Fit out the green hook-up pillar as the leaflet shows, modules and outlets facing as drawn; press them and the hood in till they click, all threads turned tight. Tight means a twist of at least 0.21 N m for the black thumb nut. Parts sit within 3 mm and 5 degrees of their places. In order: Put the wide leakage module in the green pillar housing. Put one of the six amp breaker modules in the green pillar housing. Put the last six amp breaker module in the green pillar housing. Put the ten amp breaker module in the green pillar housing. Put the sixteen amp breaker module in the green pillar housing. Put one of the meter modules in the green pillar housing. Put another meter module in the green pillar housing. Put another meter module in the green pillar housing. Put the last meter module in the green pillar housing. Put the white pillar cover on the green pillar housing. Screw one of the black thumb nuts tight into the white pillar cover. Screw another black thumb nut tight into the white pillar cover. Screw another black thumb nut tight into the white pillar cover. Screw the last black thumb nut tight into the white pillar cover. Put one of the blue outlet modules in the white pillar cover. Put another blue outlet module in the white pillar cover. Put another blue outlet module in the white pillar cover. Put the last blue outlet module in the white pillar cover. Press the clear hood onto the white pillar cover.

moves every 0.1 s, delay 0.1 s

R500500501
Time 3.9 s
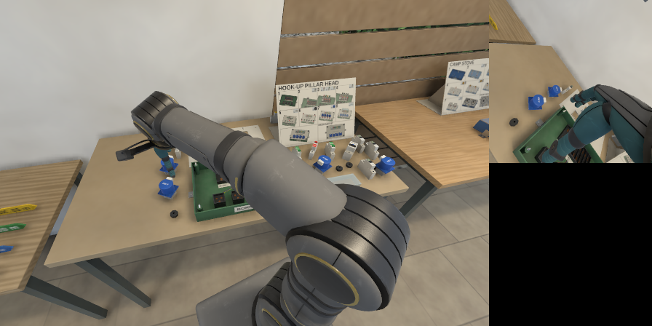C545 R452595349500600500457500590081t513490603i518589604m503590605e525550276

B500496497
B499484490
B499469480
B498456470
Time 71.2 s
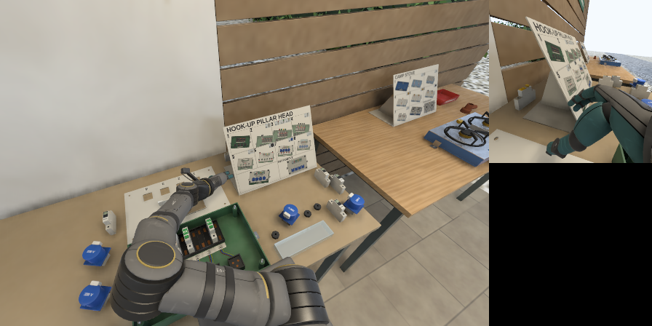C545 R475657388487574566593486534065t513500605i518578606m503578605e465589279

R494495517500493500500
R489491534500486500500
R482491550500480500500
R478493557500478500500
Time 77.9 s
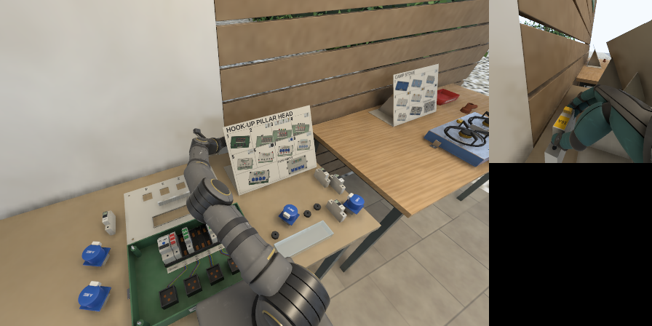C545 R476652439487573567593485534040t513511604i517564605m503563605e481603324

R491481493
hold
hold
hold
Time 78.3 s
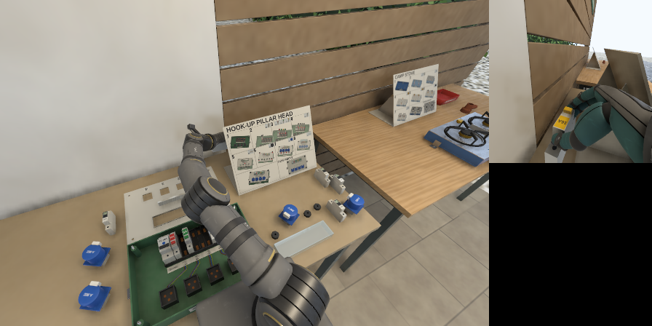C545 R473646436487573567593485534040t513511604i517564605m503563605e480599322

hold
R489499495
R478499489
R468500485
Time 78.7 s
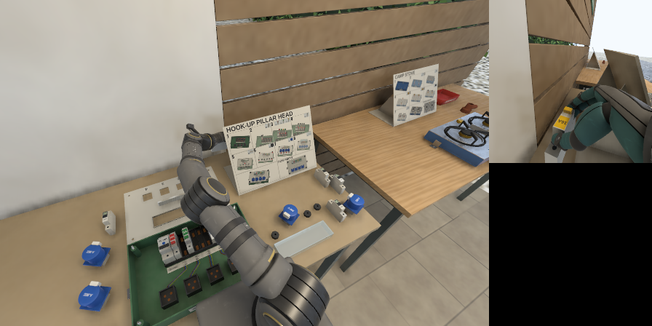C545 R471645435487573567593486534040t513511604i517564605m503563605e479599321

R465499483
R463500483
R466499481
R482500473t500523496i500485497
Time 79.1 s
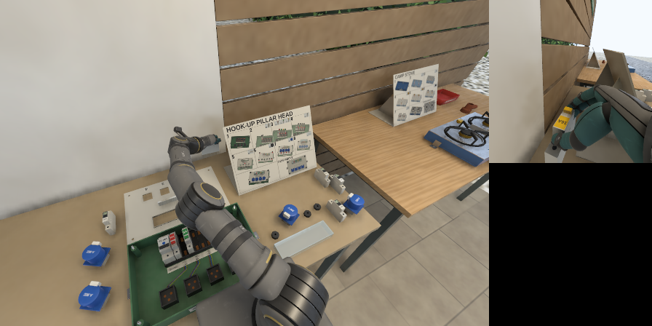C545 R459646429487573567593485534040t513511604i517564605m503563605e476602318

R501499462
R516499453
R523499449
R525499448
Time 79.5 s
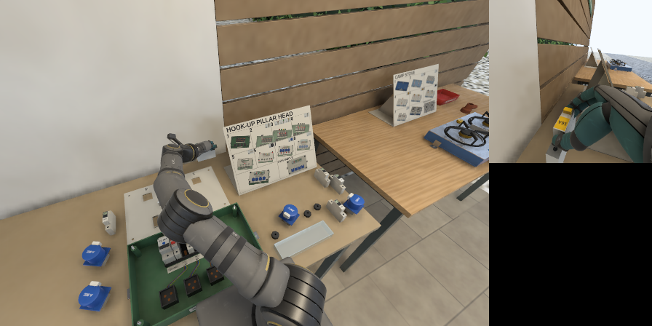C545 R459645418487573567593485534040t511511605i517563605m503563605e472595309

R526500448
R526500447
R526500447t503524495i500486497
R526500448
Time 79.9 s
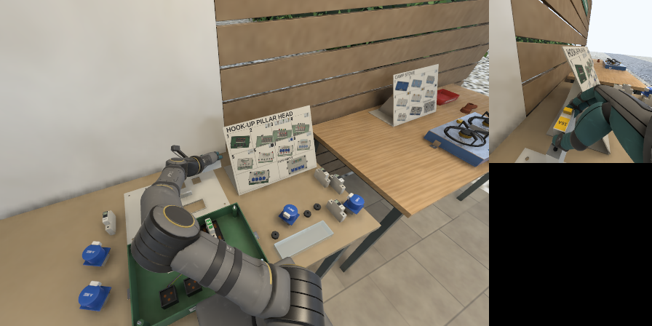C545 R467645402486573567593486534040t511511605i517563605m503563605e469585293

R525500451
R519500465
R511500480
hold
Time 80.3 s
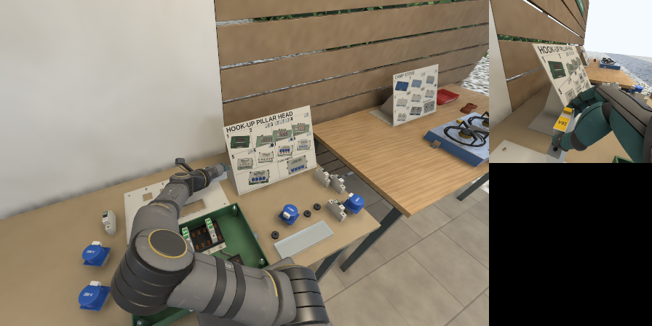C545 R474645388487573567593486534040t511511604i518563605m503563605e470579279

hold
Rt504524495
hold
R501499501
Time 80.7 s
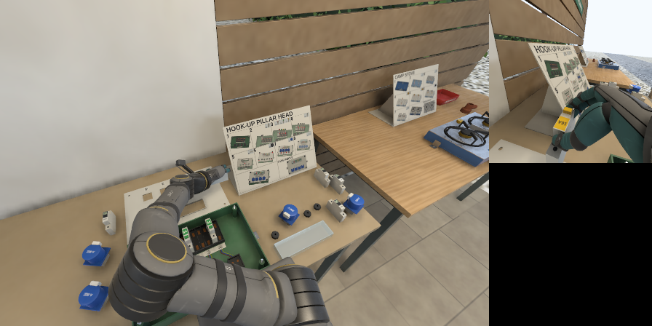C545 R474646387487573567593485534040t512511605i518563605m503563605e471579277

R505498502499503500500e503496506
R515494506500509500500e504495512
R531490510500520500500
R549484512500531500500
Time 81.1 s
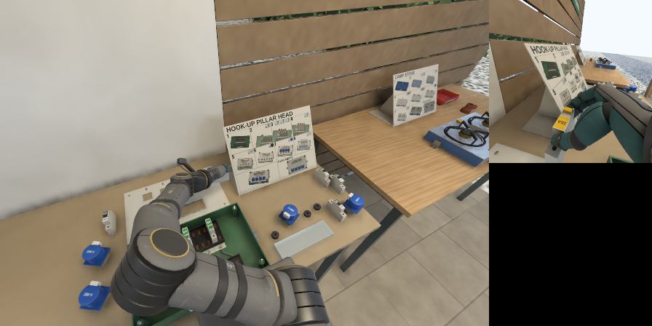C545 R477645387490573567595486529040t513511605i518564605m503563605e471578279

R565481509500543501500
R575479502500552501500e508503545
R578479491500559501500e510507550
R574480481500563500500e512510551
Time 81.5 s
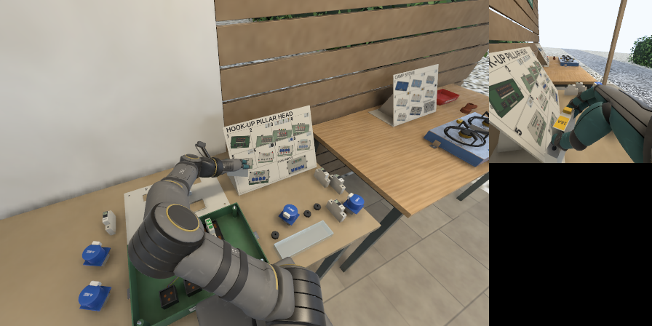C545 R498639390521573565598486484040t513511605i518564605m503563605e473578289

R565481472500563500500e514512549
R552483468500558500500e515511545
R537486470499550500500e516509537
R524488475499538500500
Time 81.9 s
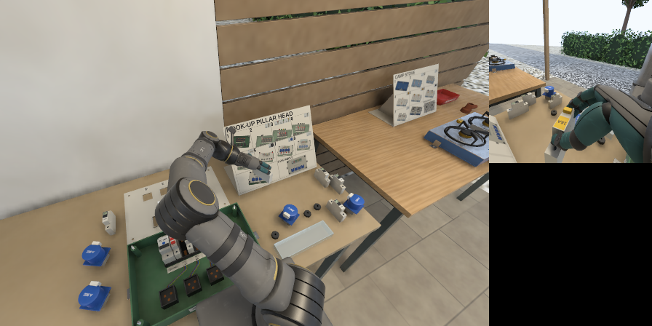C545 R519633381556573538567487427040t513511605i518564605m503563605e476581304

R514492484499525500500
R507496491500514500500
hold
hold
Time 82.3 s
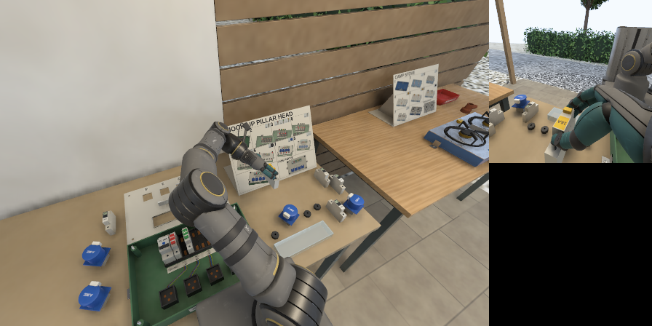C545 R524631375565573521544487411040t513511605i518564605m503563605e480583311

hold
hold
R501514501e493512501
R501528501500499500500e486523501
R500540501e481534502
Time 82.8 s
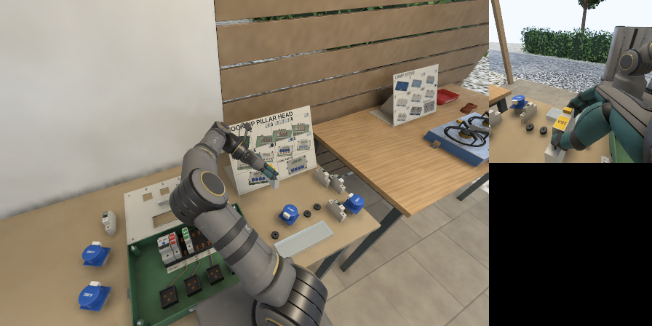C545 R524632375565573520543487411040t513511605i518564605m503563605e480584312

R500541500e482536502
R500531500e487528501
hold
R501506500500500500500
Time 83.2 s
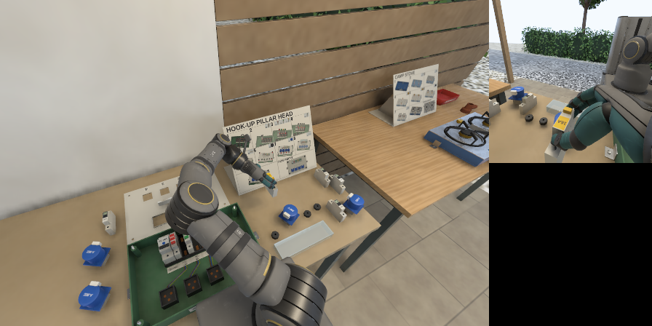C545 R524644375565573521543486411040t513511605i518564605m503563605e474594313

hold
R501500500
hold
B500501500
B499506500
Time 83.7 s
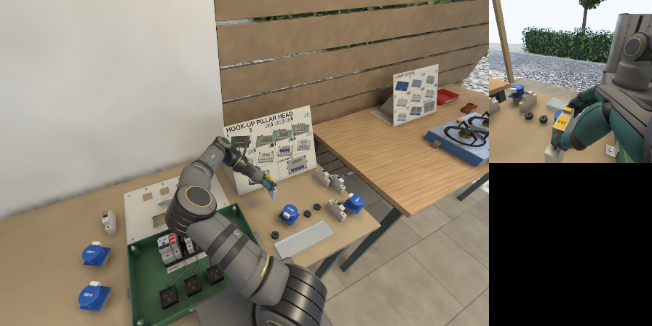C545 R524645375565573521543486411040t513511605i518564605m503563605e474596313

B499517500
B498529499
B496541499
B495550499
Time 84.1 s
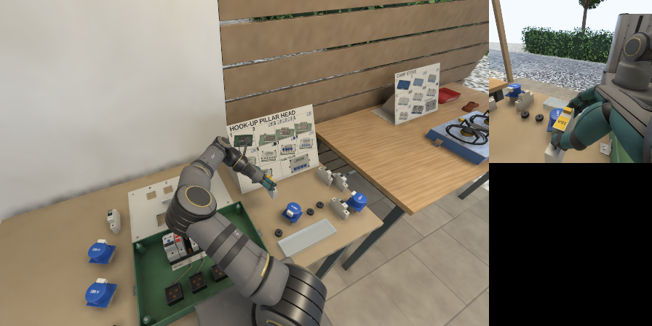C546 R524646375565573520543486411040t513511605i518564605m503563605e473596312

B495557499
B495562499
B494566499
B494566499
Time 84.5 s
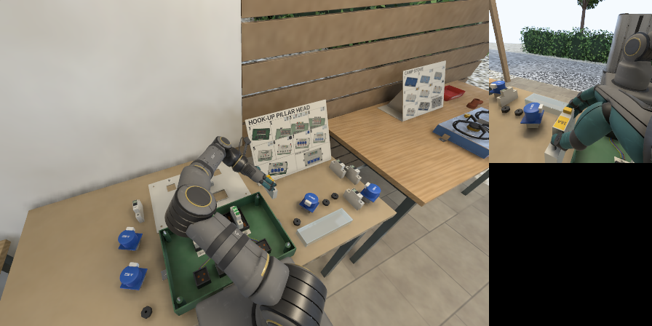C546 R524646375565573520543486411040t513511605i518564605m503563605e473596312

B494564499
B495559499
B495552499
B496543500
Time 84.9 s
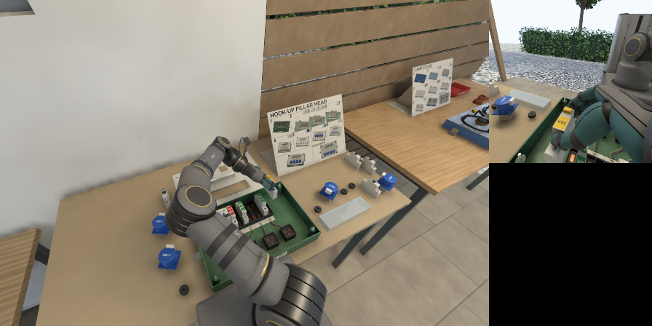C545 R524645375565573521543486411040t513511605i518564605m503563605e474596313

B497533500
B498521500
B499509499
hold
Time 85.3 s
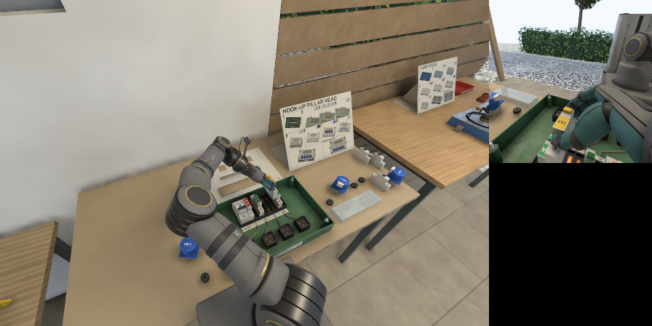C545 R524645375565573521543486411040t513511605i518564605m503563605e475596313

hold
hold
hold
R498503497
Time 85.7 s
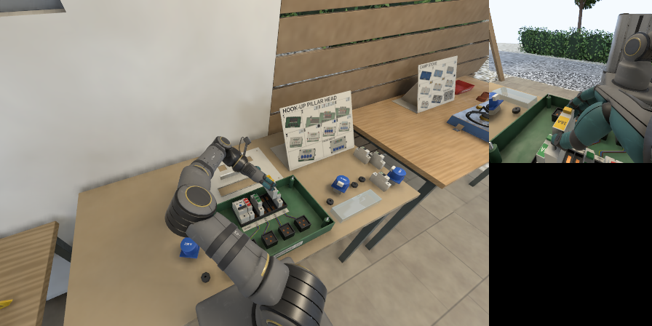C545 R524646375565573521543486411040t513511605i518564605m503563605e473596313

R495507495501500501500e494505494
R495511495e493509495
R497513497e493513496
R499523499
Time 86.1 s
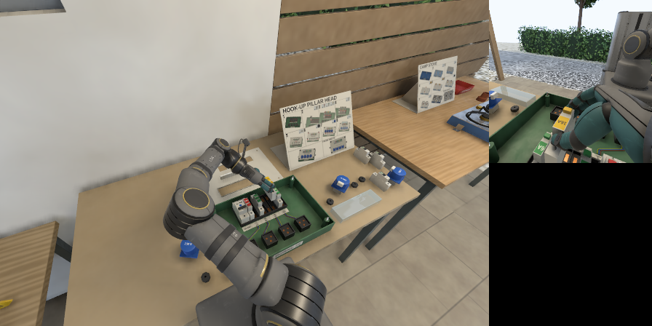C545 R523647374565573521544487411040t513511605i518564605m503563605e472597311

R500532500
R500534500e496523503
R501531500e496525503
R501524500
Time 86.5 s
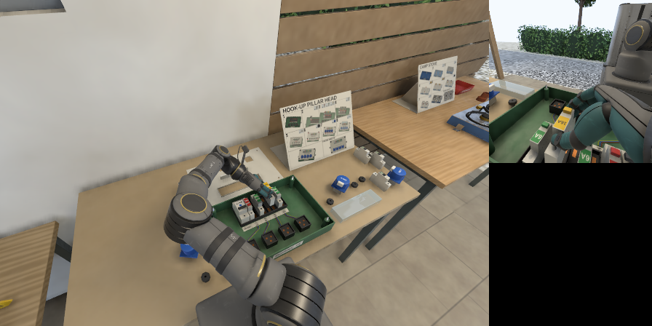C545 R522656373565573521543487411040t513511605i518564605m503563605e471603312

R501517500
R500510500
hold
hold
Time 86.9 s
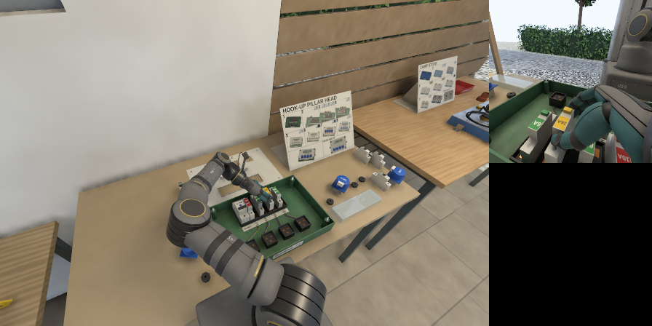C545 R522662373565573521543487411040t513511605i518564605m503563605e470608313

R501500500
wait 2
R501501500501500500500
R501503501
R502505501
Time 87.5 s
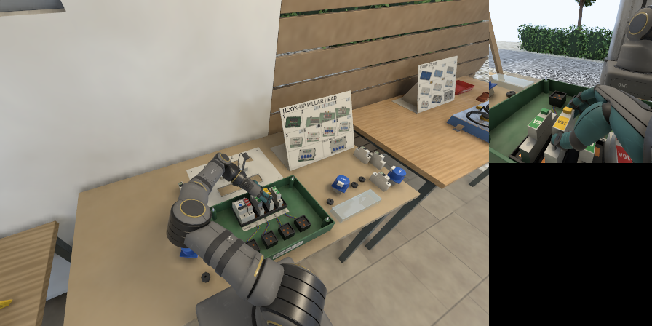C545 R522663373564573521543488411040t513511605i518564605m503563605e470608313

R501506501
R501507501
R501507500
R501507500
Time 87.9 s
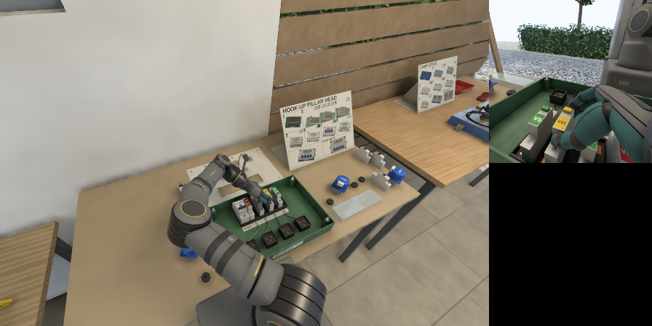C545 R523665374565573522543488411040t513511605i518564605m503563605e470609313

R500508500
R500509501
R501509501
R501510501
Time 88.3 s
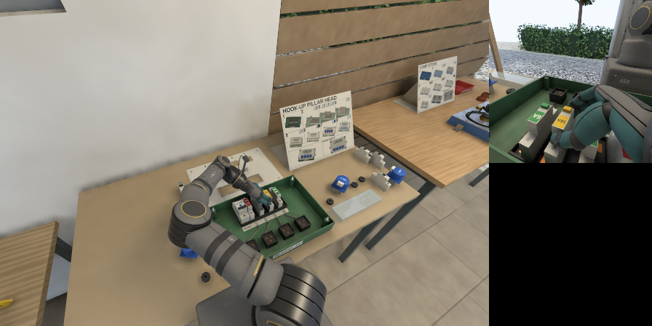C545 R523667374565573522543488411039t515512605i518564605m503563605e470610314

R502511501t499522496i498484497m501491498
R502511502
hold
hold
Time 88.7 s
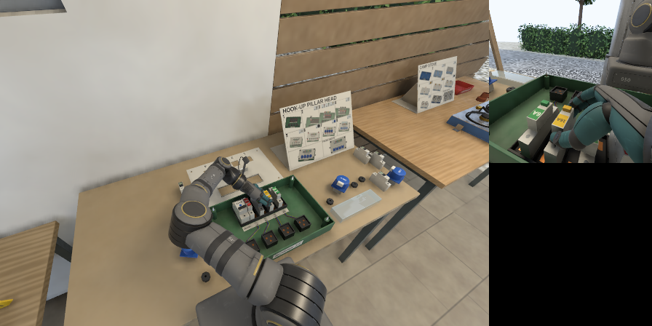C545 R523668374565573522544488411039t515511605i517564605m504563605e470611314

hold
R502504501
R501501500
R501498500
R500497500
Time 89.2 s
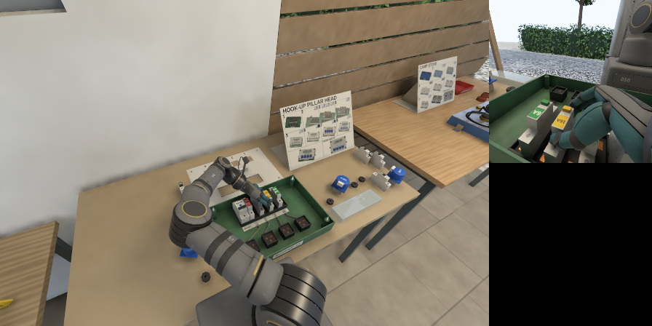C545 R523668374565573522544488411039t514511605i517563605m504563605e471611314

R500497500t501524495i500486497
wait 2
R500500500t501518497i500489498m500494498
Rt500506500i500496500m500498500
Rt500499500i500501500m500501500
Rt500499500i500501500m500501500
R501497500t500499500i500502500m500502500
R501492500t500498500i500502500m500502500
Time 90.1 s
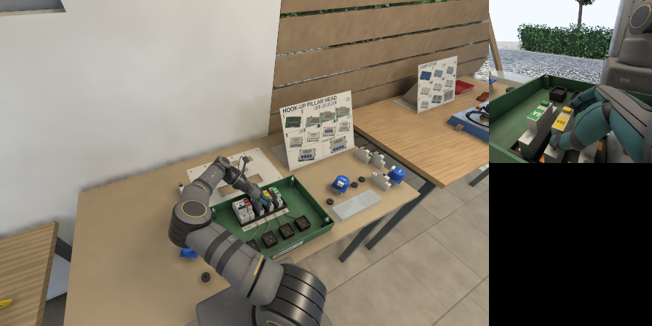C545 R523667374565573522543488411043t513509605i517565606m504564606e470610313

R501481500t500495500i500507500m500507500
R500474500t500492500i500510500m500510500
R500478500t500495500
R501486501t499499500i501504500
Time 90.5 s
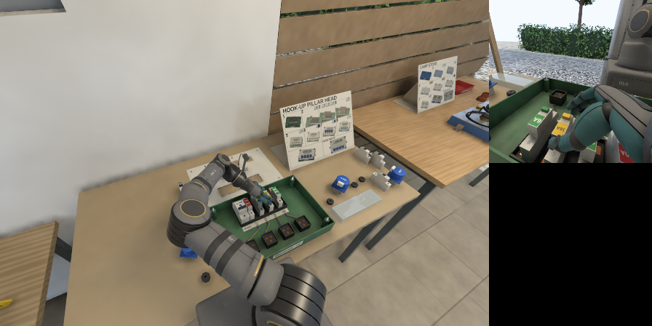C545 R523663373564573522544488411054t513504605i517571606m504570606e470608312

hold
hold
hold
hold
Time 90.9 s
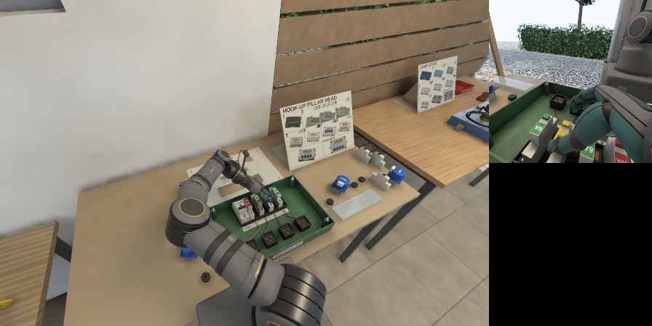C545 R523659374564573522544488411059t513503605i518575606m504575605e470606312

R499492500500498500500t500498500i500503500m500503500
R495486501500494501500
R485485502499484503500t500498500
R475489503497474506500
R467494503495465507500
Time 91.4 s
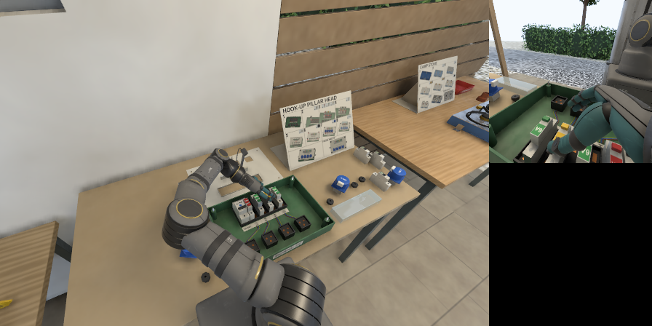C545 R521656374562574526549489414063t512502605i518578606m504577605e469604309

R463497504494461508500
R462499505493459508500
R461499506493458507500
R461499507492458506500
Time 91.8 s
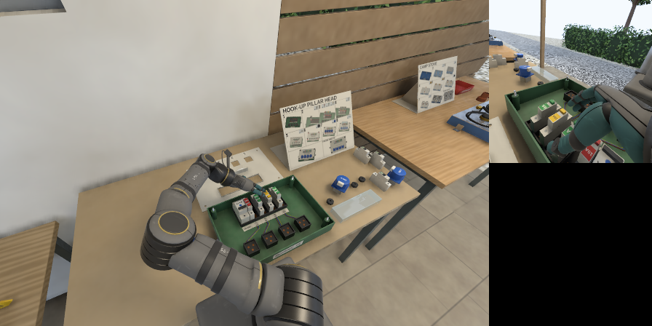C545 R509655376542580542579490440064t512501605i518578606m504578605e465596296

R461499507491458505500
R461499507491458504500
R461499508490458503500
R460499508490458502500
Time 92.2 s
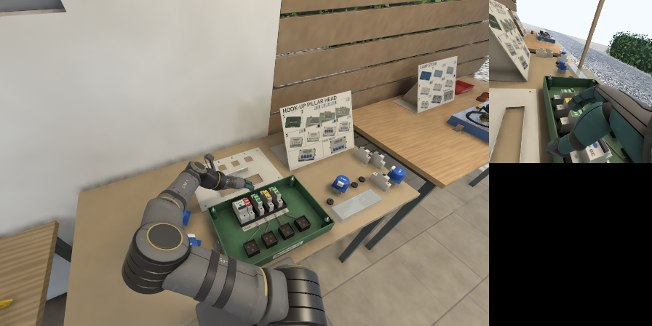C545 R496655378516587547598491483064t512501605i518578606m504578605e466588286

R460499508490458501500
R460499509490458499500
R460499509490458498500
R460499509490458497500
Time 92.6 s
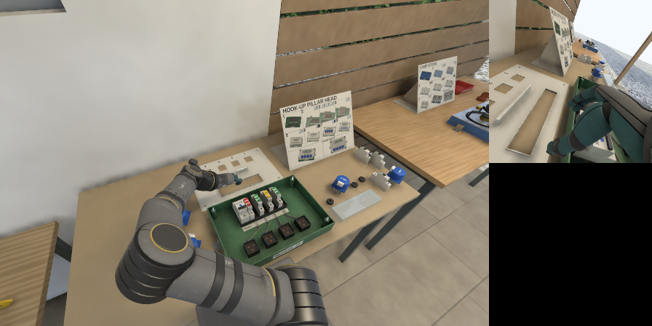C545 R482655380494592539595493530064t512501605i518578606m504578605e470580282

R460499510491458497500
R459499510492458496500
R459499510492458495500
R459498510493458493500
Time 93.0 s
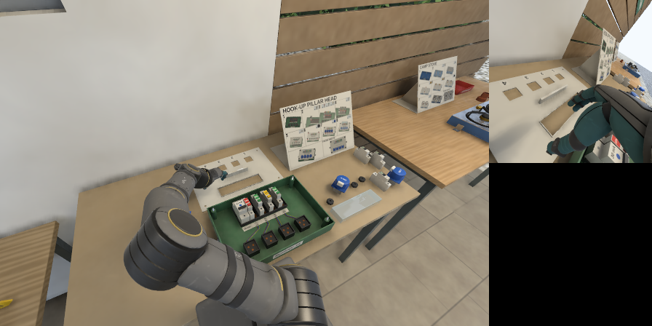C545 R469655382483596524572495570064t512501605i518578606m504578605e476573285

R458498510494458492500
R458498510495458492500
R458499510496458492500
R458499509497458491500
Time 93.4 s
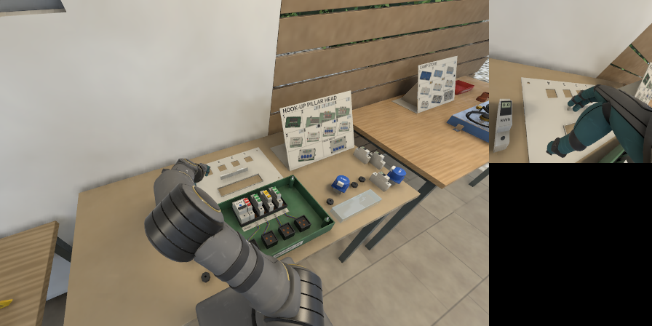C545 R455656385485598509532497595064t512501605i518578606m504578605e481569293

R458501509498458491500
R459505508499459491500
R462510508500461491500
R473515506500470493500
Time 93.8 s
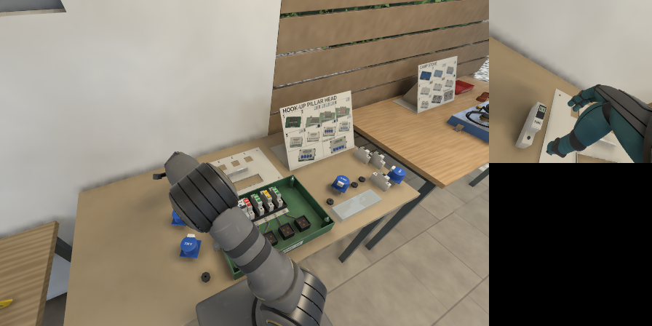C545 R442656387494600501486499599064t512501605i518578606m504578605e486570303

R485517504500480496500
R494514502
hold
hold
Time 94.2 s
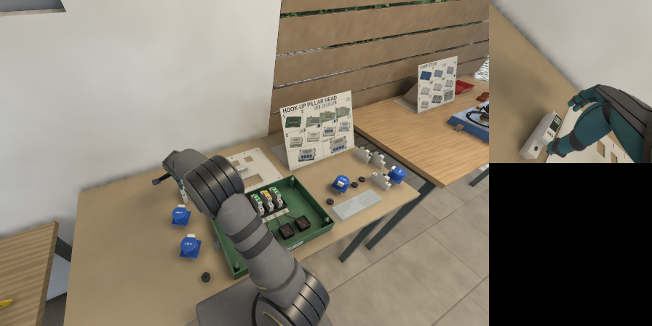C545 R435661388500600500460500592064t512501605i518578606m504578605e488573311

hold
hold
R501512499500499500500t500501500m500497500
R502523498500498500500t500503500i500497500m500495500
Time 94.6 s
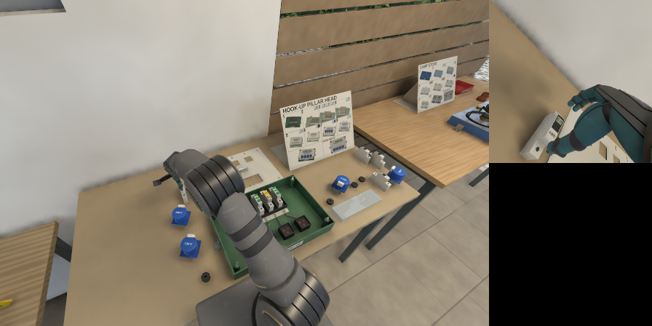C545 R435662388500600500459500591064t512501605i518578606m504578605e488574312

R502528498
R502524499t500503500m500495500
R501515500t500503500i500498500m500495500
R501508500t500503500i500498500m500495500
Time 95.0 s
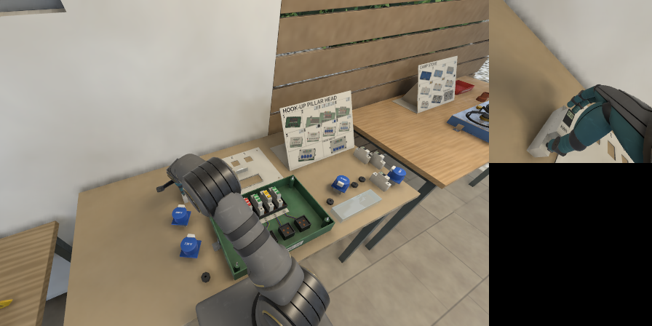C545 R435670388500600500458500591057t513504605i518575606m504572605e487577313

Rt500503500i500497500m500495500
Rt500503500m500495500
Rt500503500i500498500m500495500
Rt500504500i500497500m500495500
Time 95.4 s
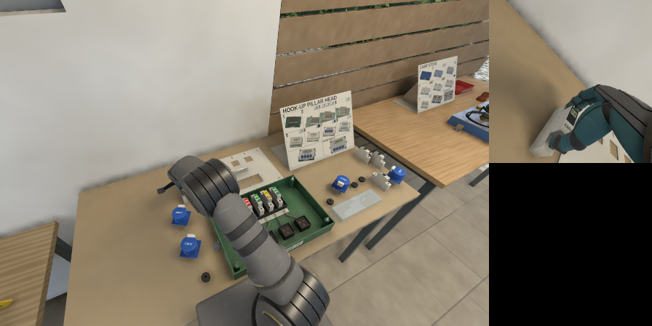C545 R435671388500600500458500591049t513507605i518572606m504566606e486578314

Rm500494500
Rt500499500m500499500
Ri500497500
Ri500496499
hold
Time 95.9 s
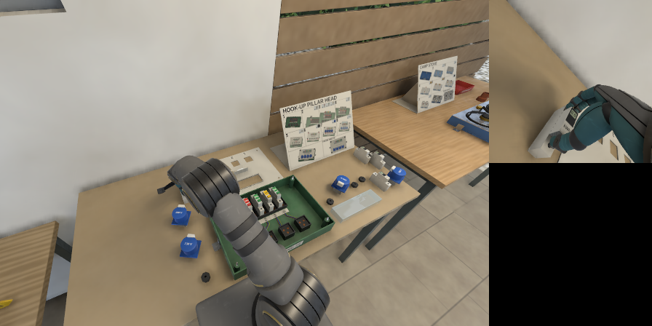C545 R435671388500600500458500591047t513507605i518569606m504564606e486578314

Ri500495500
Ri500495500
hold
Ri500495500
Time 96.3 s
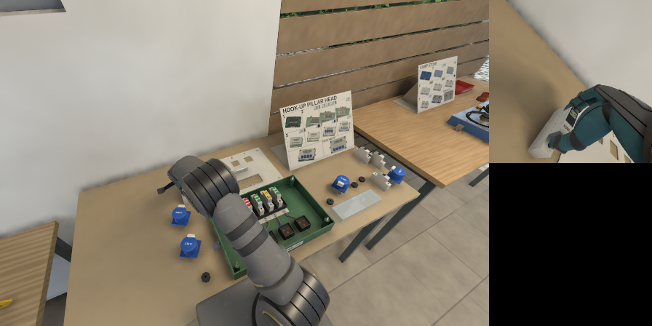C545 R435671388500600500458500591044t513507605i518564605m504564606e486578314

Rt500505500i500497500m500497499
Rt501514499i500493499m500495499
Rt501523497i500488497m500492498
Rt501523497i500487497
Rt501524495i499485496m500490497
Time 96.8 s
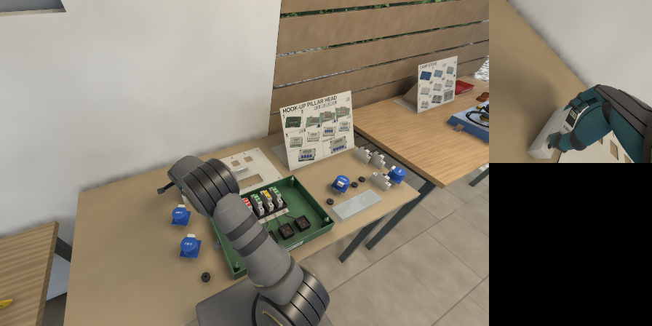C545 R435671388500600500458500591040t513509605i518562605m504562605e486578314

hold
hold
R501485500t502523496
R501470500
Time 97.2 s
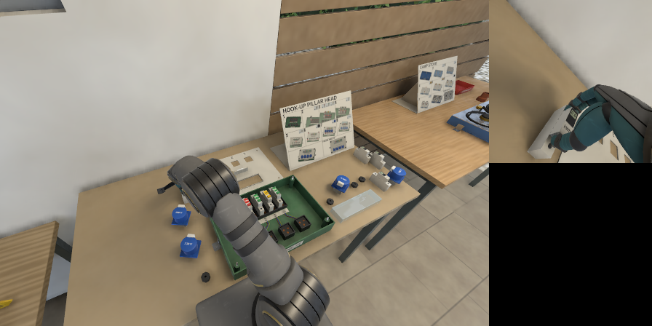C545 R435671388500600500458500591039t512509604i517561605m504562605e486578314

R501450500
R500437500
R499428498
R498425493
